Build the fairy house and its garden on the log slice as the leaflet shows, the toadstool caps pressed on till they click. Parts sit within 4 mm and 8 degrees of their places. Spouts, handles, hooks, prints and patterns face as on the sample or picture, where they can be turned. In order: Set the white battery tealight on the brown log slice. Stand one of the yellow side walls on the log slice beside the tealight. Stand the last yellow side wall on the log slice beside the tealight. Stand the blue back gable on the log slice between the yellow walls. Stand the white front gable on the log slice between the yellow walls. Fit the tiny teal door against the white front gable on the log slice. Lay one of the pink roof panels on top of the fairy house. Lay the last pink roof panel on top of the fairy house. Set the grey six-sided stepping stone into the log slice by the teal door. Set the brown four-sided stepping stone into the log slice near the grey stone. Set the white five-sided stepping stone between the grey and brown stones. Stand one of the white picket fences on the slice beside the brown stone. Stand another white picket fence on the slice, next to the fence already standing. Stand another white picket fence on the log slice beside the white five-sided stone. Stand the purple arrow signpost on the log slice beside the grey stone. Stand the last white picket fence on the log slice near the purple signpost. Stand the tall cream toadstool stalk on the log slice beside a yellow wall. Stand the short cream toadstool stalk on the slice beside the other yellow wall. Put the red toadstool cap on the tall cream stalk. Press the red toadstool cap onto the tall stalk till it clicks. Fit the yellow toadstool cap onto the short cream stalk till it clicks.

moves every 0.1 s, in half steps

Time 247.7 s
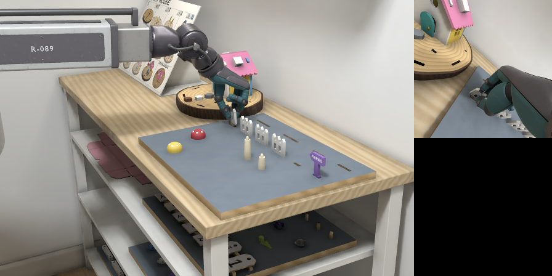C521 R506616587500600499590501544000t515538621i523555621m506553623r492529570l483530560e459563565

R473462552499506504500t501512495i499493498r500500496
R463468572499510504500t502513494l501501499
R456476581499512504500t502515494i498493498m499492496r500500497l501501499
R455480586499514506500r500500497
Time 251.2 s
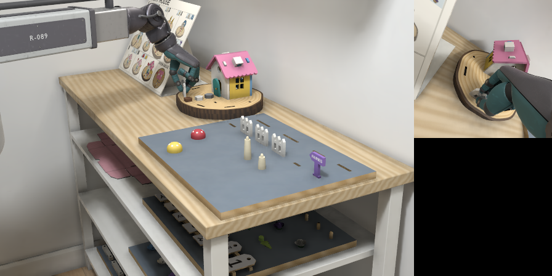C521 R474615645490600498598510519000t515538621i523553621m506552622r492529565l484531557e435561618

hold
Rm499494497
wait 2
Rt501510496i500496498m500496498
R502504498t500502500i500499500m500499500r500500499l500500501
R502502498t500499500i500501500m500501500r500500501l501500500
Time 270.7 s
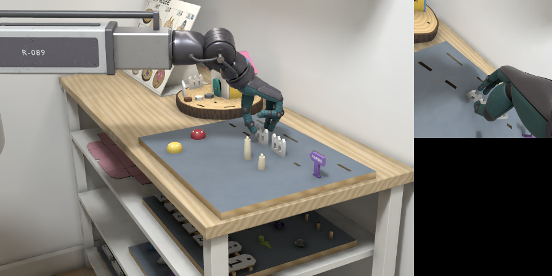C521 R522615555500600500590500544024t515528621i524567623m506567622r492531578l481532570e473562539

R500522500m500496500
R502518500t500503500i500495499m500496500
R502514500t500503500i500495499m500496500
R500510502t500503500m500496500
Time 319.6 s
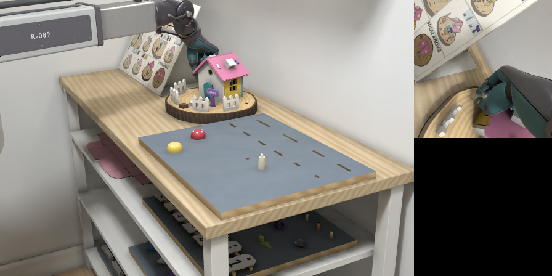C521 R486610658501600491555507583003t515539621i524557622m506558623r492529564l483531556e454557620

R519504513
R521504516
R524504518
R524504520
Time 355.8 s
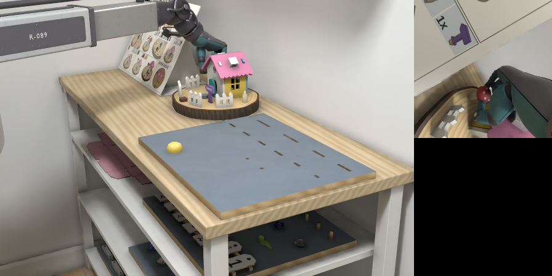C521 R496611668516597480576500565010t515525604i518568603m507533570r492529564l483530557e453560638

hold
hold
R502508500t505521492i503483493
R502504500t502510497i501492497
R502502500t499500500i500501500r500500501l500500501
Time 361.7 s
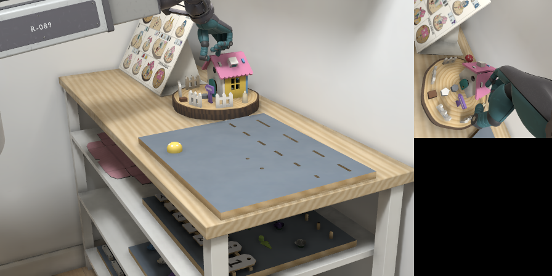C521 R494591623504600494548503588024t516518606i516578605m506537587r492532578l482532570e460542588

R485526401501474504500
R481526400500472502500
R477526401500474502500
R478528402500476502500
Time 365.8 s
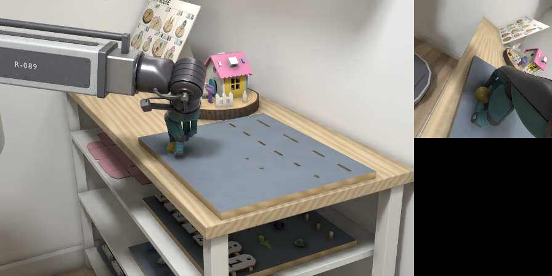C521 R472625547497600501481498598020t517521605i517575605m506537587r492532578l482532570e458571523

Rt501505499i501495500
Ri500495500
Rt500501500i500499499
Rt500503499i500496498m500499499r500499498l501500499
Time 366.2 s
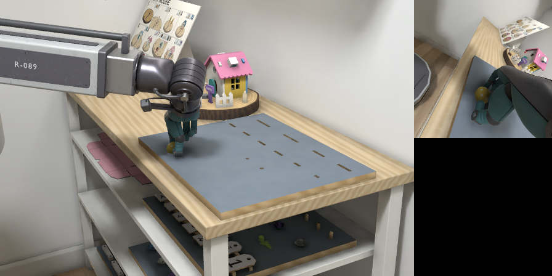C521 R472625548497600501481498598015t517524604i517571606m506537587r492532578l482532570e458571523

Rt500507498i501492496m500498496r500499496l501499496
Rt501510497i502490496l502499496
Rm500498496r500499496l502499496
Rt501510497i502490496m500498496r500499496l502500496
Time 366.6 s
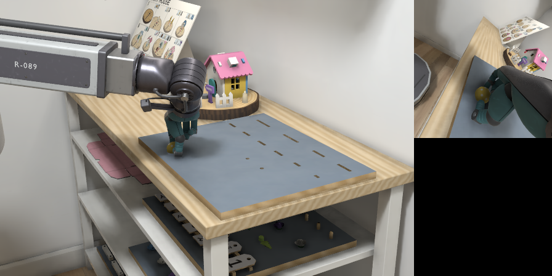C521 R472625548497600501481498598012t517525604i518570605m506535583r492531575l483531566e458571523

Rm500498496r500499496l501499496
Rm500499496r500499496l501499496
Rm500499496r500499496l500499496
R502498502m500499496r500499496
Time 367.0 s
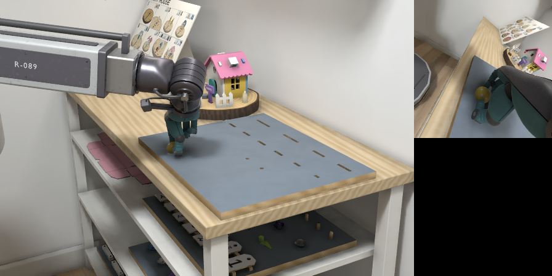C521 R472625547497600501481498598011t517525604i518570605m507533578r492529571l484530561e458571523

R505486505m500499496r500499496
R509472515498502500500m500499496r500499496l500501498
R521468535498514500500
R532470553500524500500t500510496i501491497m500500497r500500497
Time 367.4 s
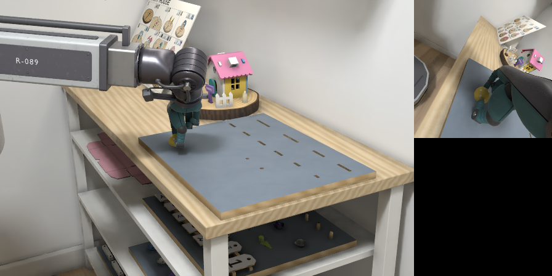C521 R474620551497600500485499599010t518525605i518569604m507531573r492528566l483531557e459567526

R535476558500532500500
R535480556500536500500
R535482555500536500500m500501499r500501498
R533486555500536498500
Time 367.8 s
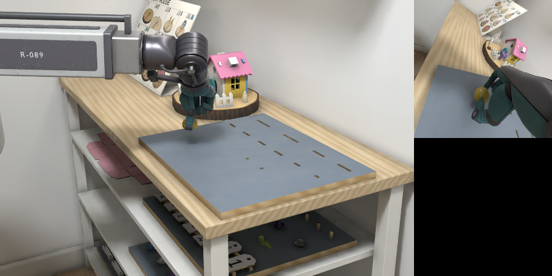C521 R481615564496600500510500599010t517525605i518569605m507532571r492528565l483531557e459563535

R533486555500538498500
R535486555500538498500
R535486555502538498500
R535488556502538498500
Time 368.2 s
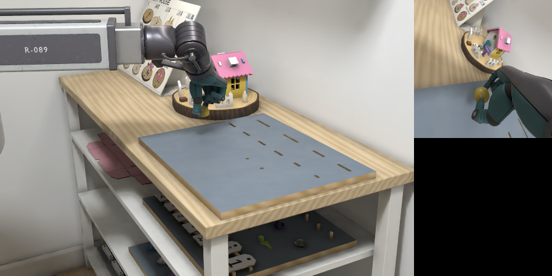C521 R488612575497600500534501594010t517525605i518569605m507532570r492529564l483531557e458560546

R533490557500538500500
R535490555500538500500
R535490555500538498500
R535490556500538498500
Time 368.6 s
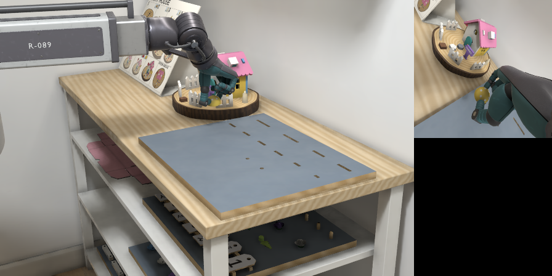C521 R496609588497600500563502578010t517525605i518569605m507532570r492529564l483531557e459558558

R535490556500536498500
R535490555500536498500
R533492555500538498500
R533494555500538498500
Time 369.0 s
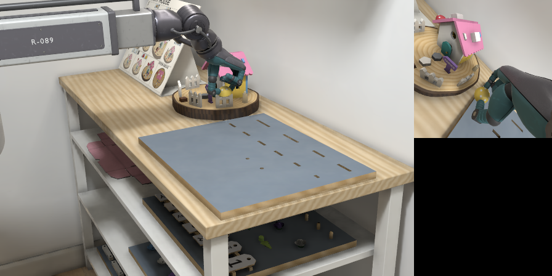C521 R502607599497600500580502560010t517525605i518569605m507532570r492529564l483531557e460556573

R535494556500536498500
R535494556500536498500
R535496558500538500500
R535498558500536500500
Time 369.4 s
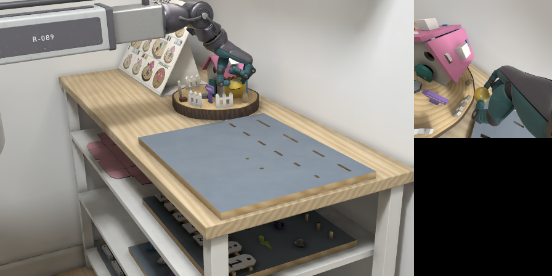C521 R511606614498600500595502531010t517525605i518569605m507532570r492529564l483531557e464555590

R535504556500526498500
R532512551500516498500
R520516531500508500500
R506516509
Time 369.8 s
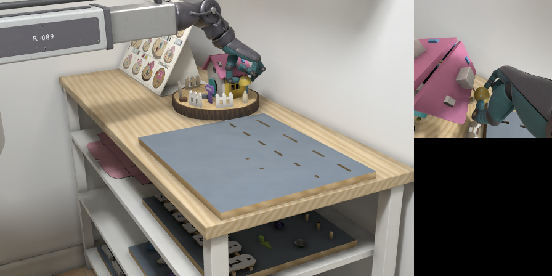C521 R517608624498600500598502517010t517525605i518569605m507532570r492529564l483531557e469557602

R500510498502500500500
hold
hold
R502500500
hold
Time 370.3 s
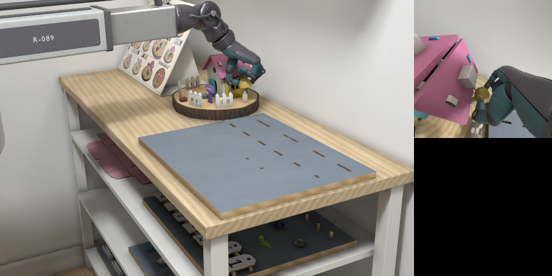C521 R517609624499600500598501517010t517525605i518569605m507532570r492529564l483531557e469558602

hold
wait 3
Rt500510495i501492498r499500498
R502500498
hold
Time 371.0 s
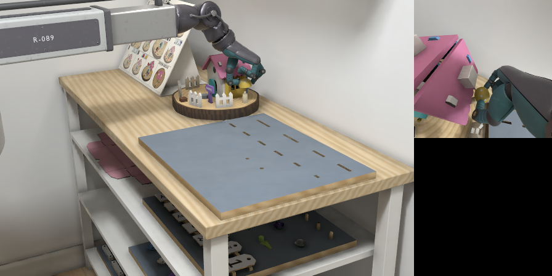C521 R517609624499600500598501518010t517526604i517570605m507532570r492529564l483531557e469558602

hold
hold
hold
Ri502490496
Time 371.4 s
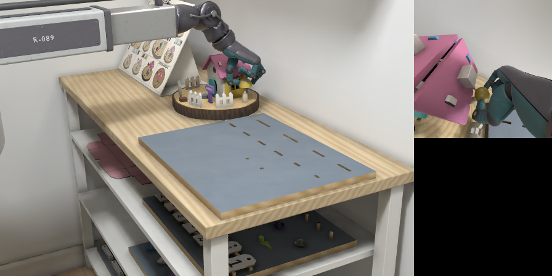C521 R517609624499600500598501517010t517526604i517571606m507532570r492529564l483531556e469558602

hold
hold
R500502498
R500506498t501510496i501490497
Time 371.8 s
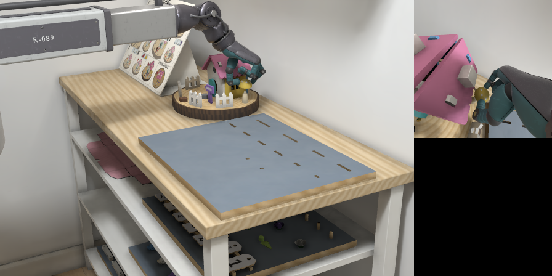C521 R517609624499600500598501518009t517527603i518569605m507532570r492529564l483531556e469558602

R500510498498500502500
R500512500
R500512500500500502500
R502508498
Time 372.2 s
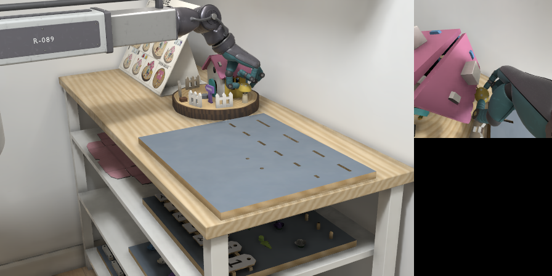C521 R516612624497600500598503517009t517527604i517569606m507532570r492529564l483531556e469560602

R502506498
R502506500
R502506500
R500506500
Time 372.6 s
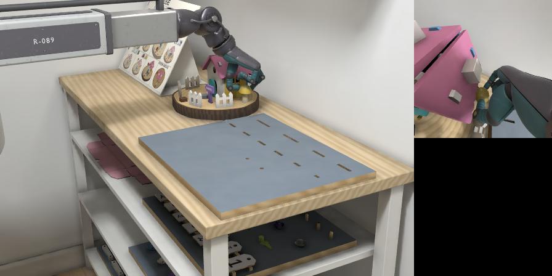C521 R516613624497600500598503517009t517527604i517569606m507532570r492529564l483531556e470561602

R500508500
hold
R502506500
R502500500
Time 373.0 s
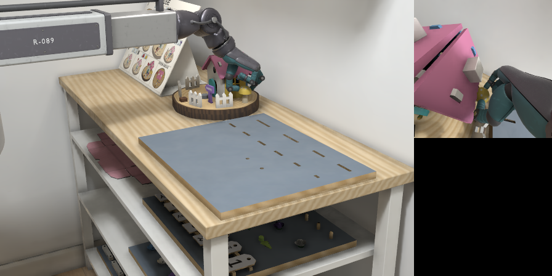C521 R516614624498600500598502518009t516526604i517569606m507532570r492529564l483531556e470561602

hold
hold
hold
hold
hold
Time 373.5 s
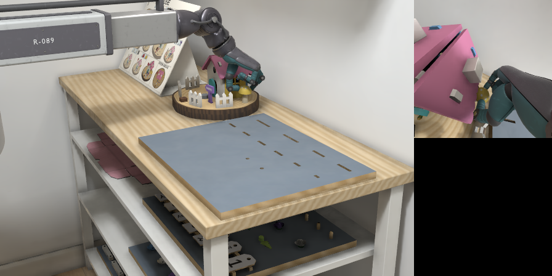C521 R516613624497600500598503517009t516526604i517569606m507532570r492529564l483531556e470561602

R502496498
R500490498
R500488500
R502488500
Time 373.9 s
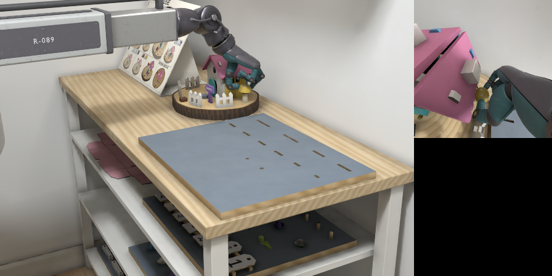C521 R516612624497600500598503517009t517526604i517569606m507532570r492529564l483531556e469560602

R502486500
R502486500
hold
hold
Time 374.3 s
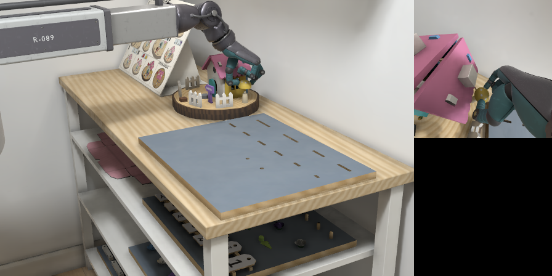C521 R516609624497600500598503517009t517526604i517569606m507532570r492529564l483531556e470558602

hold
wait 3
R502502498500500498500t502510496
R502506498499500496500
R502510500500500492500
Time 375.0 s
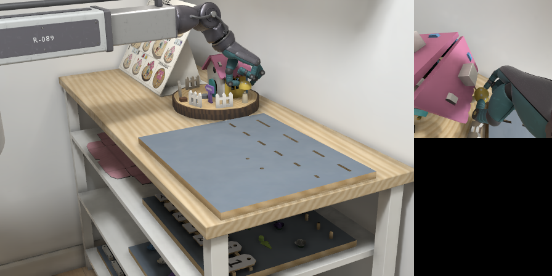C521 R516610624499600500598501518009t517526604i517569606m507532570r492529564l483531556e469559602

R502510500500500492500
R502510498500500492500
R502510498
R502508498
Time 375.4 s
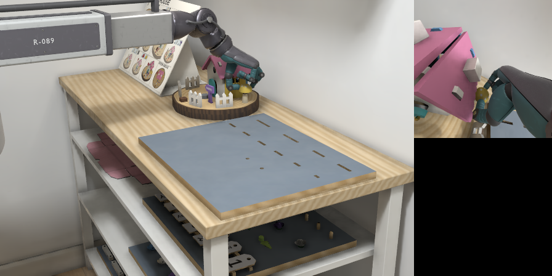C521 R517612624504600500598496518009t517526604i517569606m507532570r492529564l483531556e467562602

R502506500
R502506500
R502508500
R502508500
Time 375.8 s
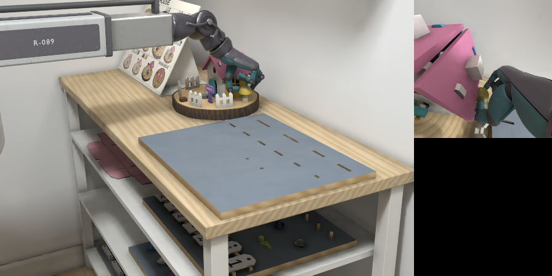C521 R517614624504600500598496518009t518526604i517569606m507532570r492529564l483531556e467563602

R502500500
hold
hold
hold
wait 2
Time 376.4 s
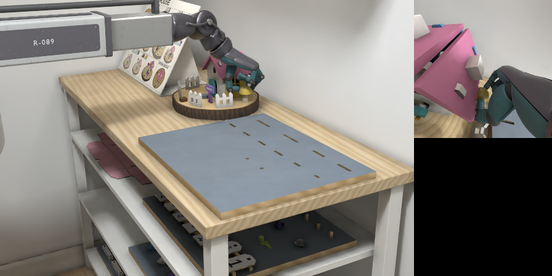C521 R517614624504600500598496518009t518526604i517569606m507532570r492529564l483531556e467563602

R502496500
R502490498
R502488498
R502488500
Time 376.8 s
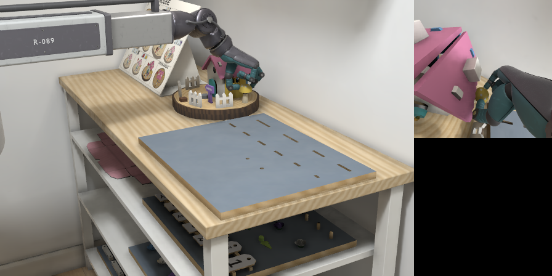C521 R517612623504600500598496518009t518526604i517569606m507532570r492529564l483531556e467561602

R502488500
R500488500
hold
hold
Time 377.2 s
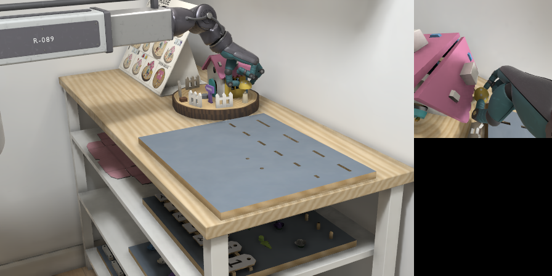C521 R517610624504600500598496518009t518526604i517569606m507532570r492529564l483531556e467559602

hold
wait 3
R506498497503500493500
R507496497504500489500
hold
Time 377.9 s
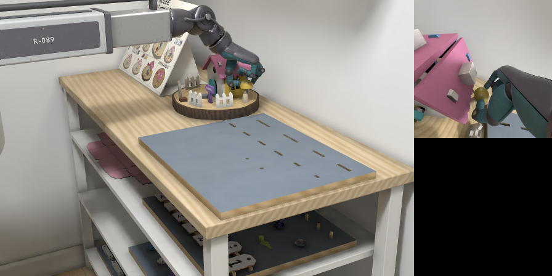C521 R517609623508600501598492518009t518526604i517569606m507532570r492529564l483531556e465560601

R502500500502500498500
hold
hold
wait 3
R502504498
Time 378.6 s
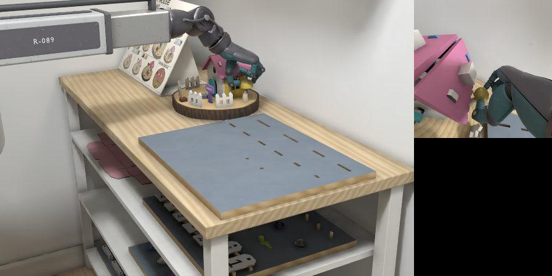C521 R518609624510600502598490517009t518526604i517569606m507532570r492529564l483531556e465560601

R502508498498500498500
R500510500
R500510500498500498500
R502512500
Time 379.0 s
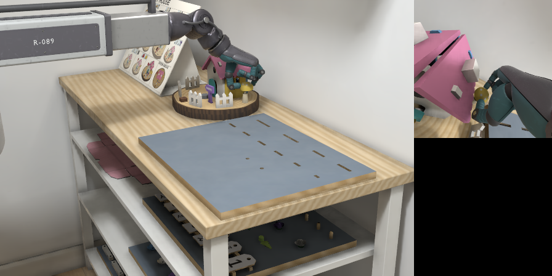C521 R518611623511599501598489518009t518526604i517569606m507532570r492529564l483531556e464562601

R502512500
R500508500500500498500
R500508498
R502500500
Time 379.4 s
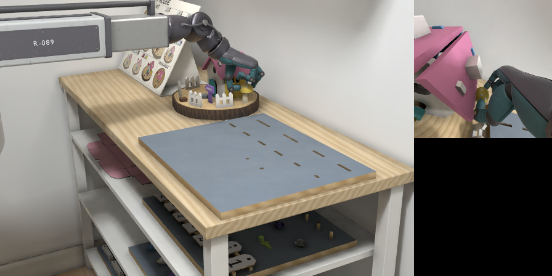C521 R518612623512599500598488518009t518527603i517569606m507532570r492529564l483531556e464564601

R502500500500500502500
R502500500
R502500500
hold
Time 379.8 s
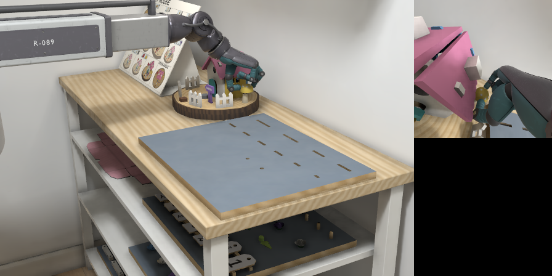C521 R518612623511599500598489518009t518526604i517569606m507532570r492529564l483531556e464563601

hold
R502496500t500510496i502490495
R502490500
R500488498
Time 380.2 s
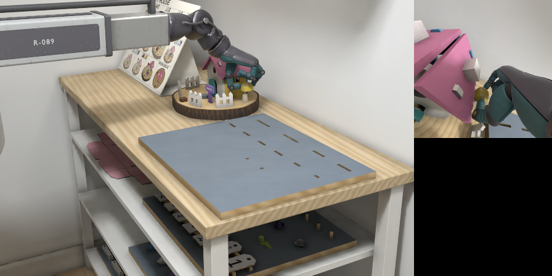C521 R518611623511599500598489518009t517526604i518569605m507532570r492529564l483531556e464562601

R500488498
R502488500
R502490500
R502494500
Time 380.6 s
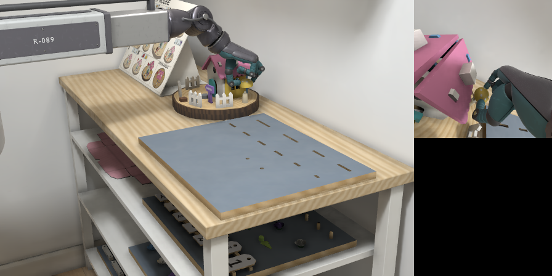C521 R518608623511599500598489518009t517526604i518569605m507532570r492529564l483531556e464560601

hold
hold
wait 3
R496500499504500497500
R492498500507500497500
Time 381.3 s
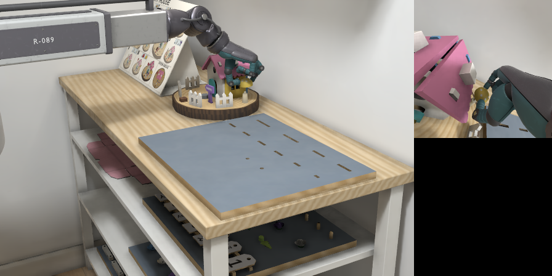C521 R517608623512599502598488518009t517526604i518568605m507532570r492529564l483531556e464560601

R494498499
R498500498502500500500
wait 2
R502500500
hold
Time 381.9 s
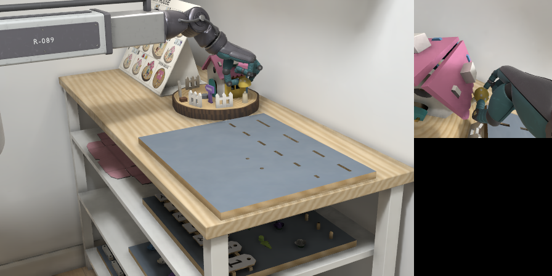C521 R516608624513599504598486517009t517526604i518568605m507532570r492529564l483531556e462561600

hold
R502502500
R502508500498500502500
R502510502497500505500i501491497
R502510502495500505500
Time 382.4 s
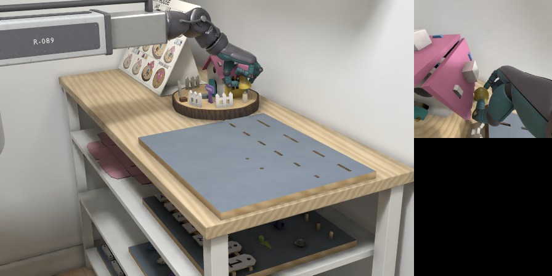C521 R516609624511599503598488517009t517526604i518569605m507532570r492529564l483531556e463561600

R502512502495500505500
R502512500497500505500
R502508500498500502500
R502506500
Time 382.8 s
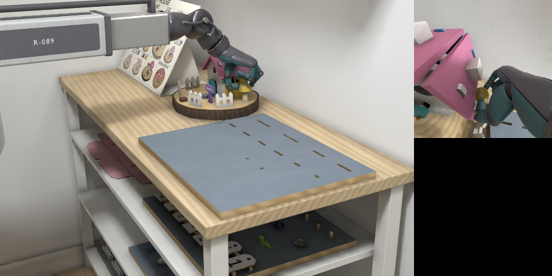C521 R516612624509600500598491518009t517526604i518569605m507532570r492529564l483531556e464562602

R500504500
R500504500
R502506500
R502508500
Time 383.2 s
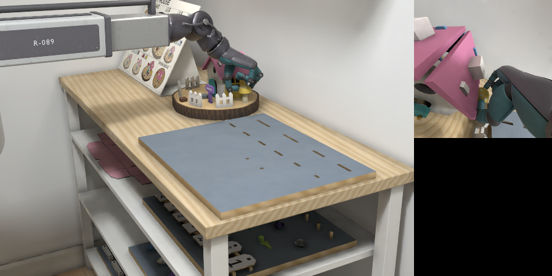C521 R516613624509600500598492518009t517526604i518569605m507532570r492529564l483531556e464563602

hold
R502504500
R502506500
R502508500
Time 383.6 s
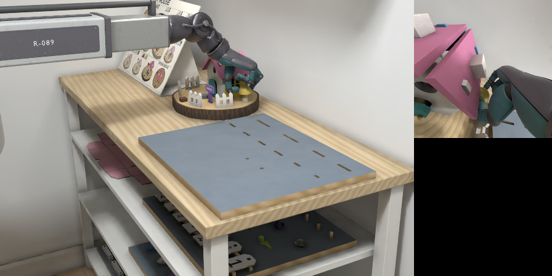C521 R516614624509600500598491518009t516527604i518569605m507532570r492529564l483531556e464564602

hold
R502500500
hold
Rt502510496
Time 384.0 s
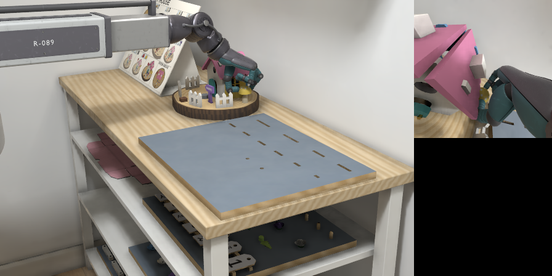C521 R516614624509600500598492518009t516527604i518569605m507532570r492529564l483531556e464564602

hold
hold
hold
Rt502507498i501494498r500500499
R500502500t500502500i500498500r500500499
